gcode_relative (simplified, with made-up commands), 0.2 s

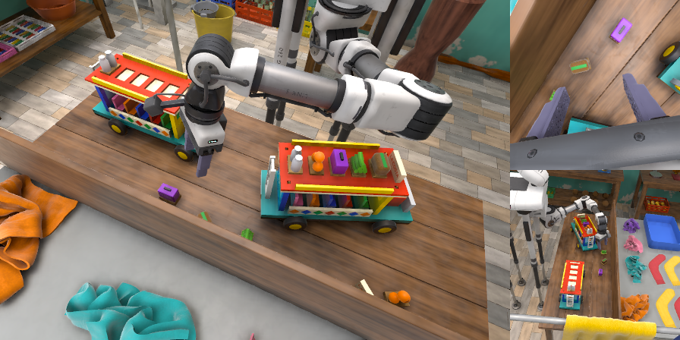R 684 -207 238, 15 -16 -97, -72 -69 0, 66. Base. Camera 997 -8 721, -56 -12 -82, -30 95 6

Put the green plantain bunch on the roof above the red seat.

G91 G1 X8.8 Y31.9 Z-9.8 A-1.6 B-1.9 C-7.5 S65.9
